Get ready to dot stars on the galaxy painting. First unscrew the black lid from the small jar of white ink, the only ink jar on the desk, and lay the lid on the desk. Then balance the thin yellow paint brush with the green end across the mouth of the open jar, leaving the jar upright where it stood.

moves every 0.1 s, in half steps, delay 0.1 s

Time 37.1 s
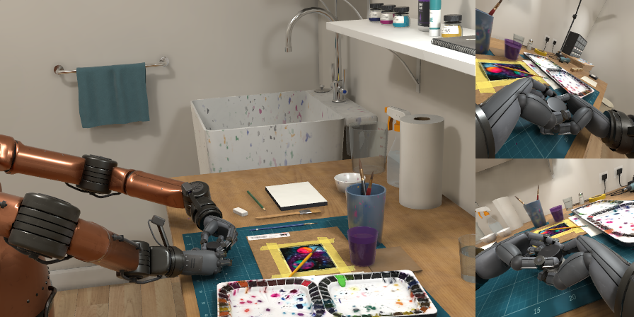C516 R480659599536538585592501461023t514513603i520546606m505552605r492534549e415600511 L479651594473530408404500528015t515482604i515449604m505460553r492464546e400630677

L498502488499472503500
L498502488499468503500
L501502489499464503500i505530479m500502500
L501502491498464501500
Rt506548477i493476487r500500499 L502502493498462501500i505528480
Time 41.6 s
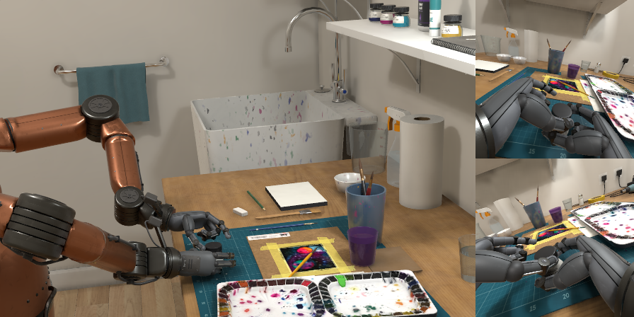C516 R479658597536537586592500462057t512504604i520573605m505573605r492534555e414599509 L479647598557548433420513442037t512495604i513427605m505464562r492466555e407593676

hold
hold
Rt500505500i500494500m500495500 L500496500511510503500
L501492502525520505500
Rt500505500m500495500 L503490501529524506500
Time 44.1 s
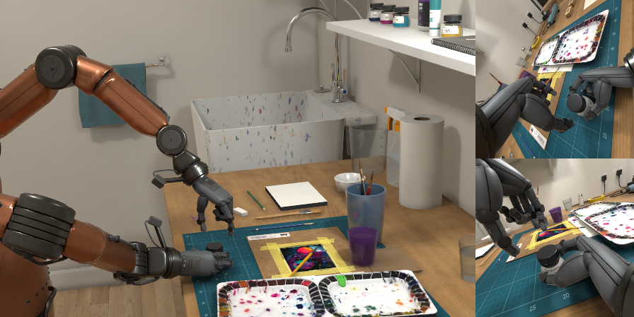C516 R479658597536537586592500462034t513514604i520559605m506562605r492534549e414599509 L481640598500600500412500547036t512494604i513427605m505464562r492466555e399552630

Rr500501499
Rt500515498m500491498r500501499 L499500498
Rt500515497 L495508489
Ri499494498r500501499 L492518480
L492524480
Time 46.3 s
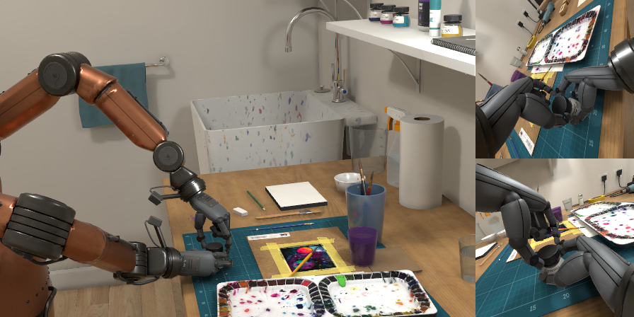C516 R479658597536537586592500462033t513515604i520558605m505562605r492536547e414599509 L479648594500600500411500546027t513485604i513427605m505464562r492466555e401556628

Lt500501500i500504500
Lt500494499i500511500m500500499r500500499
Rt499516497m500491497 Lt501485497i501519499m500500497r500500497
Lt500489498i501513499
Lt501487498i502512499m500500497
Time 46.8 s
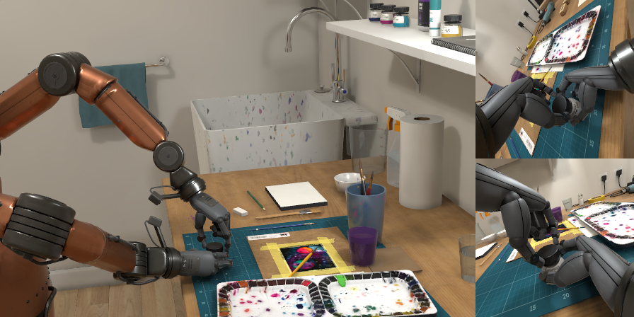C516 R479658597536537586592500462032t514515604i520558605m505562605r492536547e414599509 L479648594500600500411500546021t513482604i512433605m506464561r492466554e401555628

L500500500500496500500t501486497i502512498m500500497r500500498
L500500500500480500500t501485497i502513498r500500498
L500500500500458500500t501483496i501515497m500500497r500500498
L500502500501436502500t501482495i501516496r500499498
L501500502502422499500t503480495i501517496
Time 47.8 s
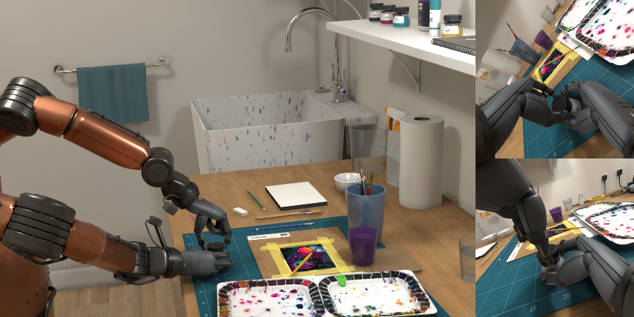C516 R479658597535537586592500462032t512515604i520558605m506562605r492536547e414599509 L479649594500600500402499480018t512480604i513437605m506463554r492465548e386566590

R498500501 L501498502500476500500i502520495m500500499
L503496501500450500500
L502496499502426499500
L502494499501410497500
L502496499501406497500
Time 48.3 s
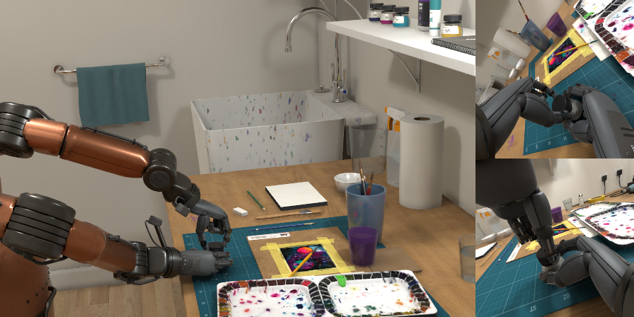C516 R479658597535537586592500462033t512516604i520559605m506563605r492536547e414599509 L479649594499600500414499449018t513481604i513438605m506463553r492464547e384579581

L503496501501410497500
L501498502502426499500
L499498503500444500500
L501498502500456500500
L499498503500472500500
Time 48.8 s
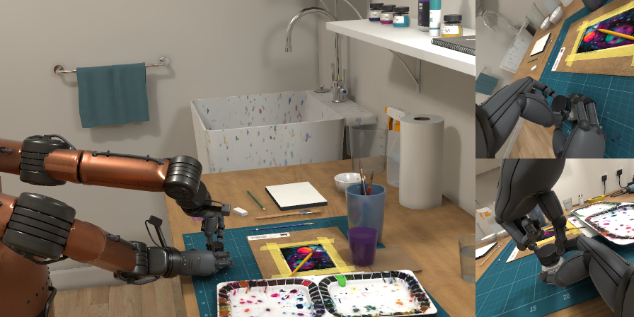C516 R479658597535537586592500462032t513516604i520559605m506563605r492536547e414599509 L479649594500600500465500406018t512480604i513437605m506463553r492464547e396595590

hold
Lt505476492
hold
Lt504479494i502518496
L501496502t501490498i501508499
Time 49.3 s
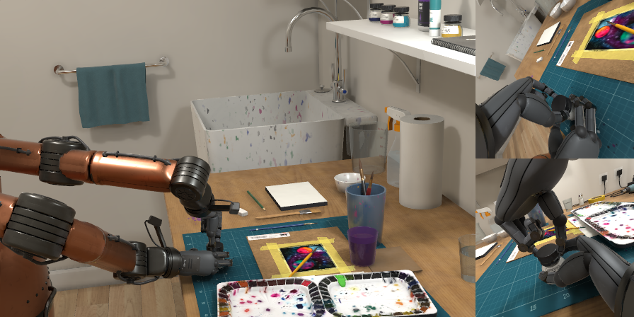C516 R479658597535537586592500462032t513516604i520559605m506563605r492536547e414599509 L479649594500600500481500402017t513480604i513437605m506463553r492464547e402598598

Lt499501500i500499500
Lt499503500i500498500
Lt500504500i500496500
Rt501515497i499493499 Lt500509500i500493500m500501503r500501503
Lt501509500i500496500m500500505r500501504
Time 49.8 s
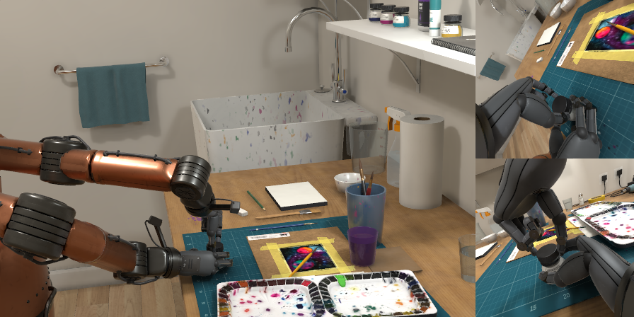C516 R479658597535537586592500462032t512516604i520559605m506562605r492536547e414599509 L479648594500600500481500402023t512484605i513435605m506463553r492464547e402598598

Lt501506500i500499500m500500505r500501504
Lt500501500m500500505r500501505
Lm500500504r500501504
L500496500m500500504
L500496500500510500500r500500502
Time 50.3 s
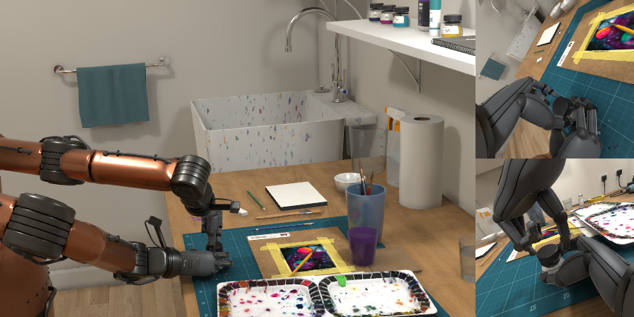C516 R479658597536537586592500462032t513515604i520558605m506562605r492536547e414599509 L479648594500600500481500402031t513491605i513431605m506463559r492466553e402598598

L500496500500524500500r500500501
L497498499500536500500
L498498501500554500500e436474430
L498498501500572500500
L498496501502582499500
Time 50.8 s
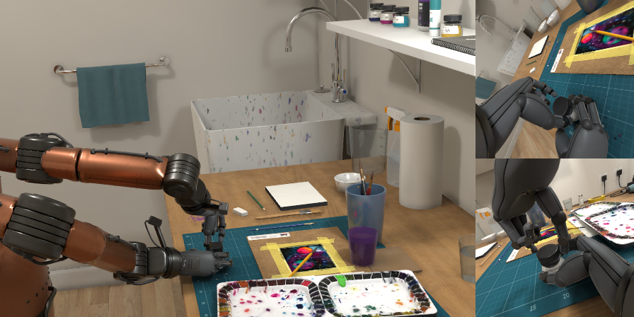C516 R479658597535537586592500462032t513515604i520558605m506562605r492536547e414599509 L479648594499600499455499411030t513490605i513431605m506463562r492466555e391592585

L497500503502588499500
L499502504500592500500
L499504503501592502500
L499506503501592502500
L498504501500592500500
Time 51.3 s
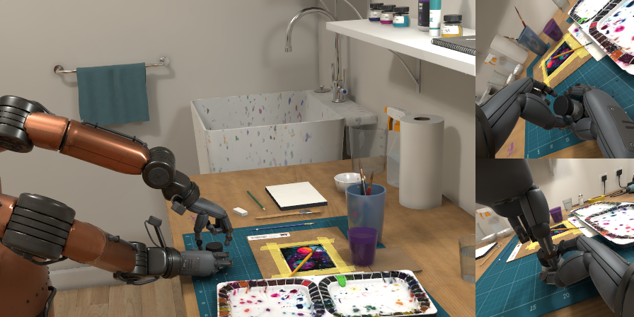C516 R479658597535537586592500462032t513515604i520558605m506562605r492536547e414599509 L479648594499600499407499463030t513490605i513431605m506463562r492466555e385570586

L497500499498594501500
L501496496498594501500
L501494497497594499500
L499498498498592501500
L500500500498580501500i501503500e534548584
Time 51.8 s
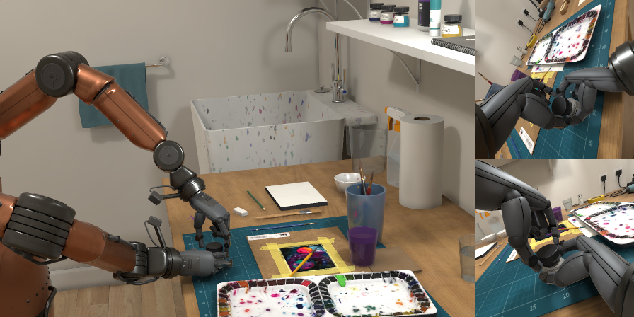C516 R478658597536537586592500462032t513515604i520558605m506562605r492536547e414599509 L479648594500600501415500553031t513490605i512429605m506463562r492466555e401556630

L498504501499564503500
L496506499499540503500i502502500
L498504501499516503500
Li501499500
hold
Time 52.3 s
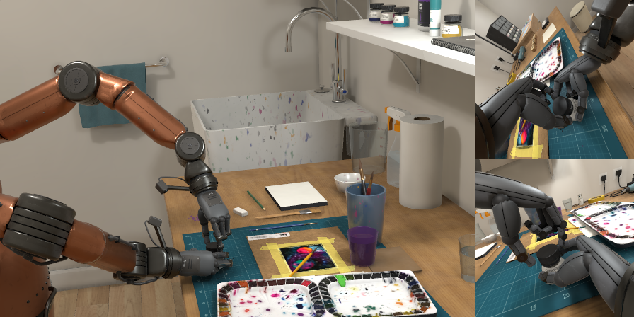C516 R479658597536537586592500462032t513515604i520558605m506562605r492536547e414600509 L479648594500600500449500586029t513490605i513433605m506463562r492466555e407564642

L500502500500500500500t500498500i500502500
Lt500495500i499505500
hold
Lt500495500i500504500
Lt500496500i500504500
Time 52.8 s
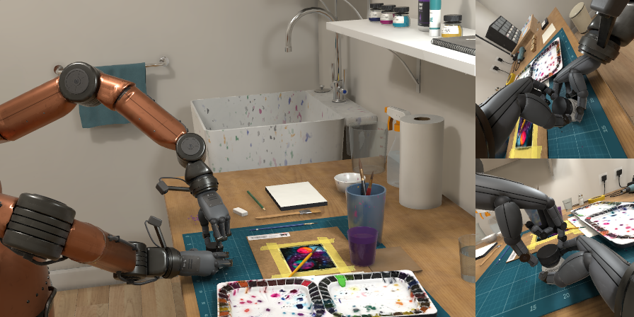C516 R479658597536537586592500462032t513515604i520558605m506562605r492536547e414599509 L479648594500600500449500586024t513487605i513437605m506463562r492466555e407565642

Lt500495500i500504500
Lt500498500i500502500
Lt500490498i501509498m500500498r500500499
Lt501483496i502516496m500500497r500500497
Lt502479494i503520494
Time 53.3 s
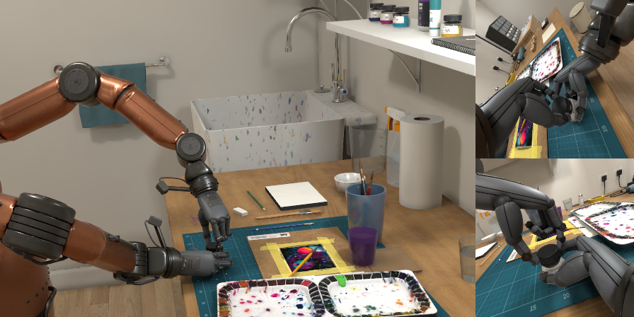C516 R479658597536537586592500462032t513515604i520558605m506562605r492536547e414599509 L479648594500600500449500586021t513485605i513439605m506463562r492466555e407565642

Lm500500497
L500498500500486500500t501478494i503522493m500500497r500500498
L500498500500464500500r500500498
L497498499502440499500t501478494i502523493m500500497r500500498
L498500501502422499500t503477494r500500498
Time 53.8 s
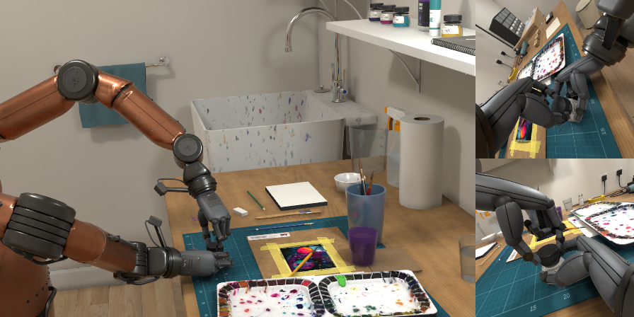C516 R479658597535537586592500462032t513515604i520558605m506562605r492536547e414599509 L479648594500600500439500579018t512483604i513440605m506463557r492466551e406562641

L499500503502412499500m500500498r500500498
L499500504502408499500m500500498r500500498
L499500504502406499500
L502498506502406499500
L501496504502408499500t501478494m500499498r500499499
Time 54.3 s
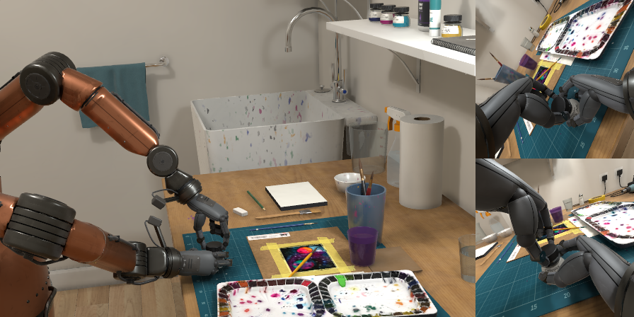C516 R478658597535537586592500462032t513515604i520558605m506562605r492536547e414599509 L479648594499600499401499512018t513482604i512440605m506463554r492466549e394556608

L502494499501408497500
L501494497501406497500
L500494500501406497500
L501496502502410499500r500499499
L501496502502414499500
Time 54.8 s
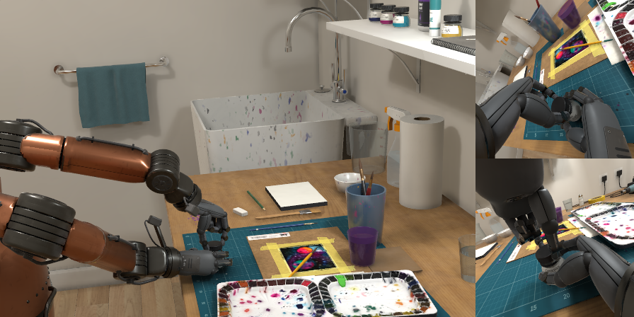C516 R479658597536537586592500462032t512515604i520557605m506562605r492536547e414599509 L479648594500600499426499433019t513482604i512440605m506462552r492465548e384586579

L501496502500426500500
L498498501500444500500
L498500501500458500500
L498496501500474500500
L500488500
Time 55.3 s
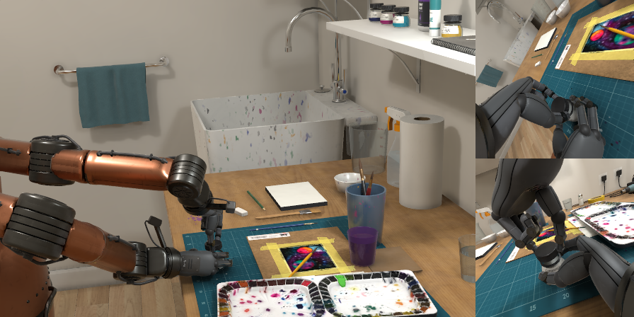C516 R479658597536537586592500462032t513515604i520557605m506562605r492536547e414599509 L479648594500600500474500403019t513482604i512440605m506462552r492464547e399597594

L499480498
L499476498
L500474500
Rt502516497m499492499 L500472500
L498480501
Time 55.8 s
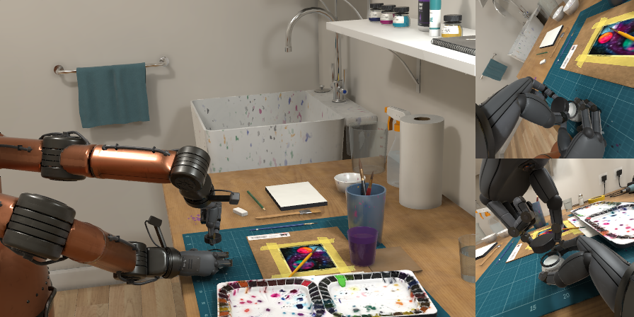C516 R479658597536537586592500462032t513515604i520557605m506562605r492536547e414599509 L479643594500600500481500402019t512482604i512440605m506462552r492464547e402596599

hold
hold
hold
Rt501510498i500497499m500495499 L503500518500510500500
Rt500502500i500499500m500499500 L504500534500520500500
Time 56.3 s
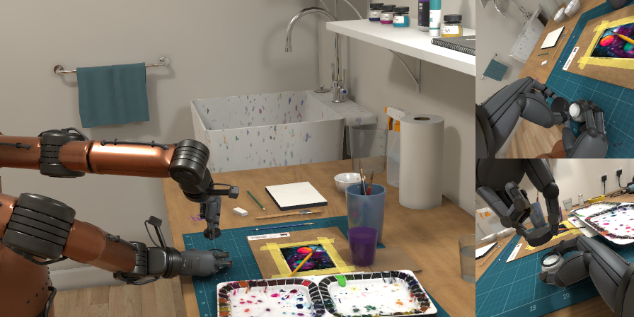C516 R479658597536537586592500462032t513515604i520557605m505562606r492536547e414599509 L479640594500600500481500402019t512482604i512440605m506462552r492464547e402594598

Rt500498500i500502500m500502500 L503498543500526500500e458480446
Rt500496500i500504500m500504500 L505500549500532500500
Rt500493500i500511500m500508500r500499501 L507502550500534500500
Rt500487500i500516500m500512500r500499504 L505502549500534500500
Rt500492500i500513500m500509500 L504504547500536500500
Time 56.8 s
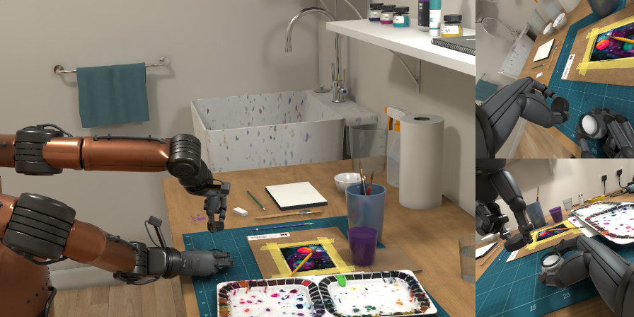C516 R479658597535537586592500462038t513512605i520561605m505565606r492536547e414599509 L481641604499600500460500408019t512482604i512440605m506462552r492464547e392588587

Rt500496500i500507500r500499504 L505506544499536498500
Rr500499505 L505514542502534499500
L503526537502534499500
Rr500499504 L502540527500534500500
L501552516500530500500e510496512
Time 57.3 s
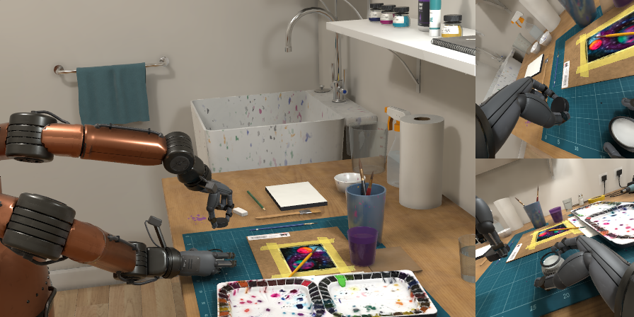C516 R479658597536537586592500462059t513503605i520575605m505575606r492534554e414599509 L483645617500600500431500428019t512482604i512440605m506462552r492464547e390580587

L500554508500518500500
L499544503500508500500
R495492489 L500532500
R488486476 L500524500
R485480465 L500514500
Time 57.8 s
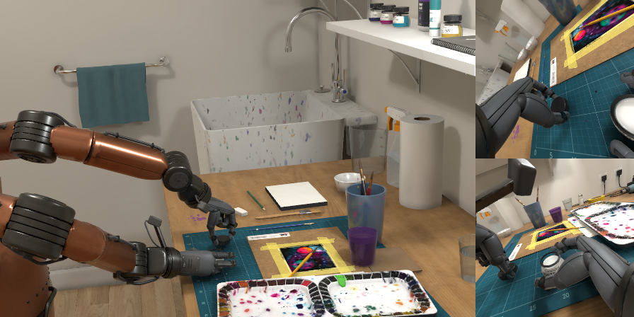C516 R479658597535537586592500462059t513503605i520575605m505575606r492534556e413599508 L483656619500600500420500439019t512482604i512440605m506462552r492464547e393582589

R484474457
R483468447
R482460436
R483452432
R485448431 Lt500478494i504523492
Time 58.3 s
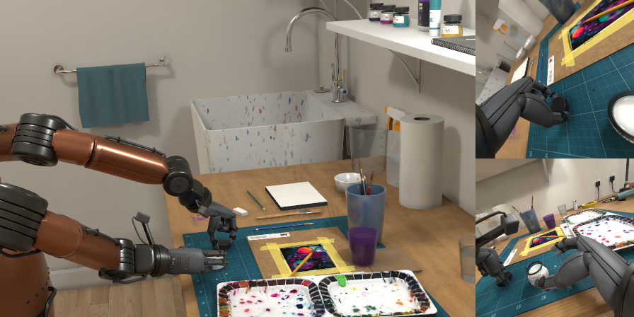C516 R474650583536537586592500461059t513503605i520575605m505575606r492534556e404590498 L483659619500600500420500439019t512482604i512440605m506462552r492464547e393583589

R489448432498500501500
R491448432
R489448432
R489448432
R492456442
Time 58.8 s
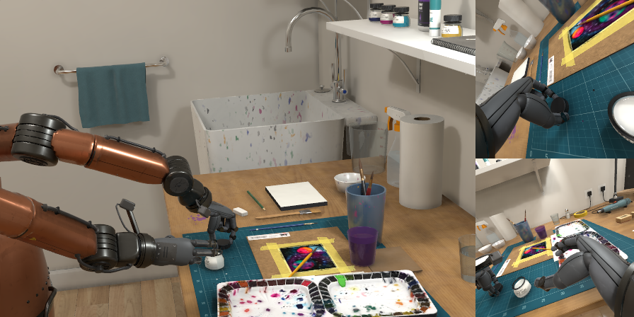C516 R471636564536538585592500461059t513503605i520575605m505575606r492534556e388576489 L483659619500600500421500439019t510483604i512441605m506462552r492464547e393583589

R494466454 Lt504478494
R498480473
R499490490
hold
hold
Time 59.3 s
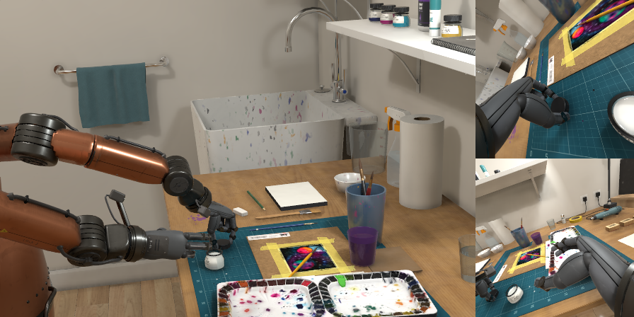C516 R470628554536538585592500461059t513503605i520575605m505575606r492534556e377572485 L483659619500600500421500439019t512483604i512441605m506462552r492464547e393583589

hold
Ri499501500m500498499
Rt499496500i497505500m499485494
R500500500t500491500i495510500m499470481
Rt500488499i494512499m500467467
Rt500490498i495508498m501477467
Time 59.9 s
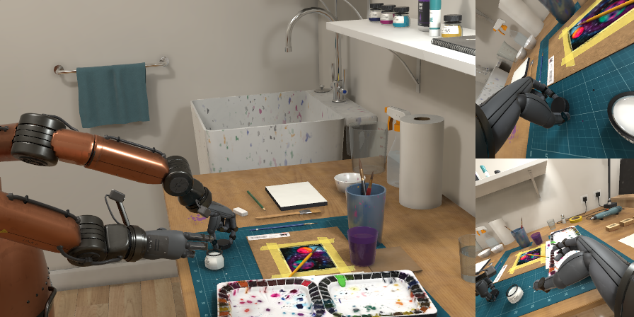C516 R469628554536537586592500461058t513500605i518581606m504560599r492534556e377572485 L483659619500600500421500439019t512483605i512441605m506462552r492464547e393583589

hold
Rt500497499
Rm500499494
hold
Rt500508500i499494498 Lt501487497i502513497
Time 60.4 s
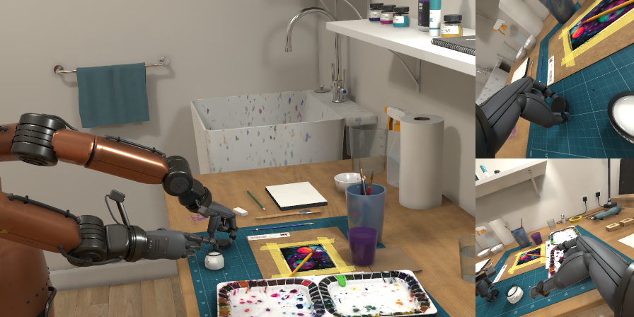C516 R470628554536537586592500461059t513489603i513586605m505537565r492534556e377573485 L483659619500600500421500439019t512483605i512441605m506462552r492464547e393583589

Rt500514497i499488491 Lt500499500i500501500
Rt500516490i500488490 Lt500502500i500498500
Rt500514487i501490487 Lt500504500i500496500
Rt500511490i501490493 Lt500508500i500491500m500501502r500501502
Rt501511495i501489497 Lt501515500i501484500m500501506r500501504
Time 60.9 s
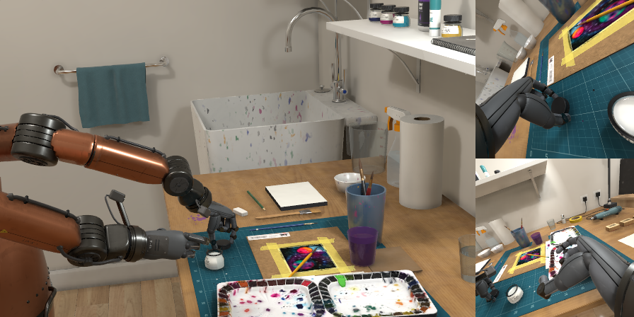C516 R470628554536537586592500461033t513508594i513570593m505537563r492534556e377573485 L483659619500600500421500439024t512486605i512437605m506462552r492464547e393583589

Rt501510498i501490499 Lt501511500i501488500m500501507r500502505
Ri500498500 Lt500506500i500493500m500501506r500502505
Rt500503499i500498499m500500499r500500499 Lt500501500i500499500m500500504r500501505
Rt501504500i501495500r500501500 Lt500499500m500500503
Rt500498500i501497499
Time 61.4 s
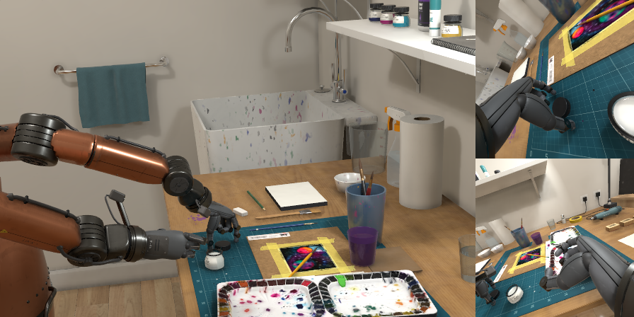C516 R470628554536537586592500461017t514519590i514561591m505537562r492534555e377573485 L483659619500600500421500439041t512498605i513424605m506464561r492467554e393583589

Rt500501499i501493498m500500498r500500498
Rt500502500i500498500m500500501r500499500
Rm500500501
Rt500501500r500500501
Rt500503499i500496499m500500499r500501499
Rt500501500i500499500m501500500r500501500
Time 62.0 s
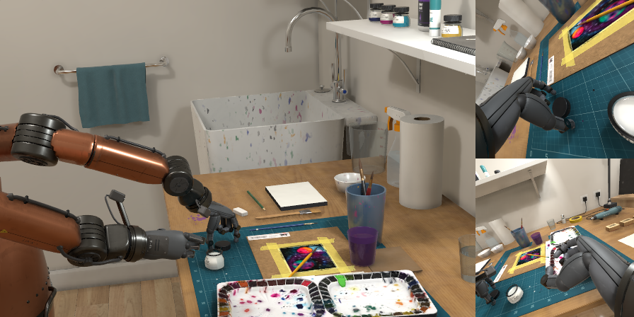C516 R469628554536537586592500461010t514523590i515554591m505536562r492534555e377573485 L483659619500600500421500439040t513497605i513424605m506463562r492466555e393583589

Rt501504499i501496499m500500499r500500499
Rt500500501i500502501m500500501r500500501
hold
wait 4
R506500506 L498492501
R521498514 L498474501
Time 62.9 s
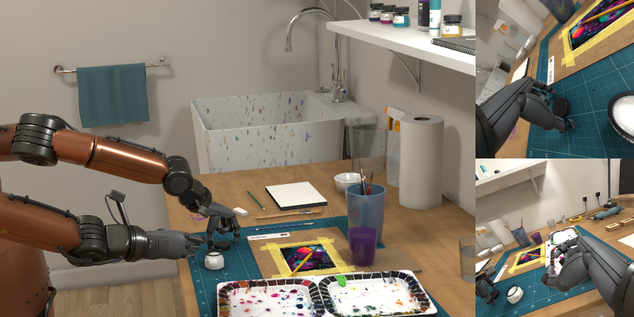C516 R470628554536537586592500461010t514523591i515555592m505536562r492534555e377573485 L483659619500600500421500439040t513497605i513424605m506463562r492466555e393583589

R539502525498500501500 L500456500
R555508535492500502500 L500442500
R566514544485500507500 L494434508
R574516550478502511500 L482424522
R577516553471504513500 L469428543
